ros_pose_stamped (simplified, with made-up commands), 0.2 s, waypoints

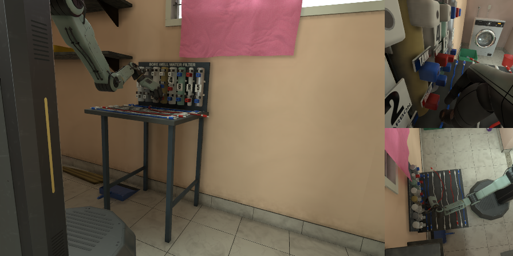R 804 -58 795, 50 -13 -86, -25 -97 0, 4, tips 19 40 149, 21 73 150, 8 52 88, -13 48 80. Base. Camera -565 -648 887, 95 23 -20, 24 -97 5
pose: {position: {x: 0.8041, y: -0.0580, z: 0.7950}, orientation: {x: 0.956, y: -0.121, z: 0.265, w: 0.036}}
gripper: {position: 0.0037}
thumb: {thumb_x: 0.0195, thumb_y: 0.0397, thumb_z: 0.1488}
index: {index_x: 0.0212, index_y: 0.0727, index_z: 0.1501}
middle: {middle_x: 0.0083, middle_y: 0.0524, middle_z: 0.0879}
ring: {ring_x: -0.0134, ring_y: 0.0483, ring_z: 0.0803}
base: {forward: 0.0000, left: 0.0000, turn_left: 0.000}

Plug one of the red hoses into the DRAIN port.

pose: {position: {x: 0.8023, y: -0.0586, z: 0.7964}, orientation: {x: 0.956, y: -0.121, z: 0.265, w: 0.036}}
gripper: {position: 0.0027}
thumb: {thumb_x: 0.0193, thumb_y: 0.0400, thumb_z: 0.1486}
index: {index_x: 0.0212, index_y: 0.0728, index_z: 0.1504}
middle: {middle_x: 0.0079, middle_y: 0.0524, middle_z: 0.0890}
ring: {ring_x: -0.0134, ring_y: 0.0483, ring_z: 0.0801}
